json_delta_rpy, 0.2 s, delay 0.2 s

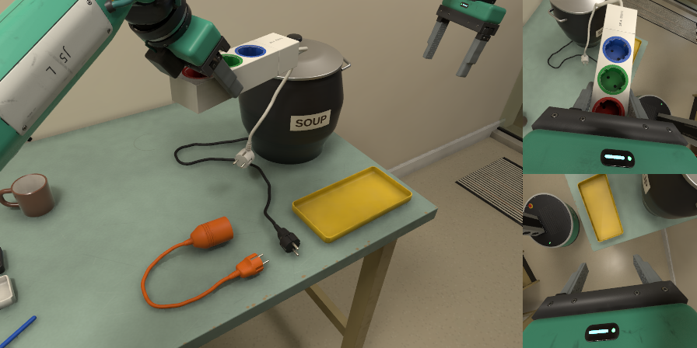R 607 -490 311, 4 25 -97, 98 -20 -1, 84. L 651 10 387, 14 -58 -80, -98 -22 -1, 55. Camera 172 277 655, 63 -46 -63, -58 -82 1

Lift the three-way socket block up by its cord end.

{"left": {"grip": 0.41}}
